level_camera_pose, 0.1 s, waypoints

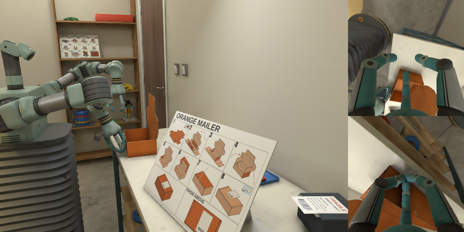R -263 421 1121, 39 92 6, -45 13 88, 3, tips 0 -10 147, 9 5 147, -8 5 147. L -337 286 1448, 0 100 -1, 44 1 90, 46, tips 0 31 146, 27 -15 146, -27 -16 147. Base. Camera 451, 0 23 97, 100 2 0
R434605530539592506455513588003t500500500i500500500m500500500 L416571612500600499544501590046t500500500i500500500m500500500 B500500500

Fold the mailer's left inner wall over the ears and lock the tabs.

R429601527529595505453510588004t500499500 L415572612500600499544501590047t500501500
